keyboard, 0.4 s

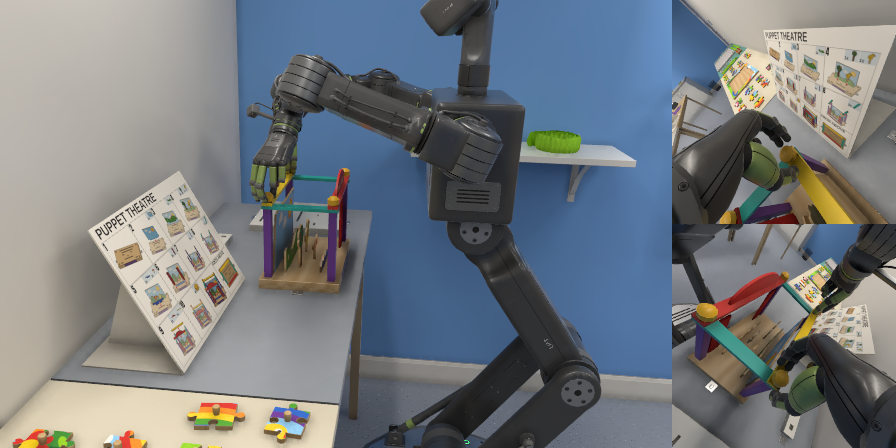R -114 386 1594, 1 100 0, 7 0 -100, 37, tips 15 20 124, 24 73 125, 6 73 125, -10 40 66, -22 40 59. L -147 385 1325, -1 100 0, 39 0 92, 37, tips 15 -21 124, 24 -73 125, 6 -73 126, -10 -40 66, -22 -39 59. Base. Camera 1413, 1 32 95, 100 -2 0

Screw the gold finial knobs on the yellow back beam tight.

R> a1 r1 s1 q17 x1 L> a1 r1 s1 q17
